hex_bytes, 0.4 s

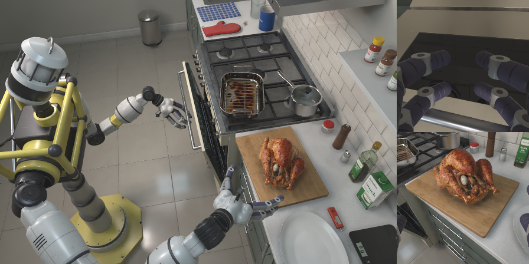R 194 1202 671, 56 39 73, 78 4 -63, 202, tips 30 -117 234, 29 117 234, -29 116 235, -29 -117 235. L -143 1706 1506, 71 69 -15, 1 20 98, 40, tips 29 33 234, 29 -33 235, -29 -33 234, -29 33 235. Camera 2351, -2 77 63, 100 3 0

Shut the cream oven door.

8008007FF8008008000008008008008008008008008008008008008004BB8549538178AF7DBCD48008008008008008008007EB805800800800
